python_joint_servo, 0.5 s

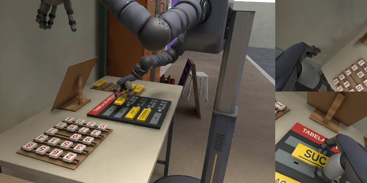R joints 37 -1 -86 90 2 -74 85, 389 182 926, -4 21 -98, 98 17 0, 34, tips 15 22 124, 24 71 125, 7 71 125, -10 43 56, -22 42 51. L joints 2 73 37 99 76 -92 -1, 436 555 1291, 0 0 -100, -100 0 0, 96, tips 15 12 123, 21 -106 124, 4 -106 125, -13 -107 122, -28 -104 102. Torso joints 879. Base. Camera -164 1169 1344, 40 -86 -32, -89 -44 6
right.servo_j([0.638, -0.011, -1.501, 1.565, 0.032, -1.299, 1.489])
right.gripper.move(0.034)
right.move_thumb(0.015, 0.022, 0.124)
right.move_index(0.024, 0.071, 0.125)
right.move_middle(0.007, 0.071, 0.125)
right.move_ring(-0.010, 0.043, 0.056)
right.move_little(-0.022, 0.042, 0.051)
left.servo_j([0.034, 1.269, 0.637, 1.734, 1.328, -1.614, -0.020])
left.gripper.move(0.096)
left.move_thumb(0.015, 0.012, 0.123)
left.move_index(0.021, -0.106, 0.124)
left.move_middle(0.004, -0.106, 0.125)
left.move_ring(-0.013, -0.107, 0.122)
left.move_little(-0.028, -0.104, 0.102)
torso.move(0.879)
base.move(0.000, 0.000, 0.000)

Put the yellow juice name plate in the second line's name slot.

right.servo_j([0.586, -0.154, -1.553, 1.391, -0.038, -1.263, 1.545])
right.gripper.move(0.019)
right.move_thumb(0.016, 0.032, 0.123)
right.move_index(0.023, 0.065, 0.124)
right.move_middle(0.006, 0.065, 0.123)
right.move_ring(-0.011, 0.043, 0.056)
left.servo_j([0.034, 1.269, 0.637, 1.735, 1.328, -1.613, -0.019])
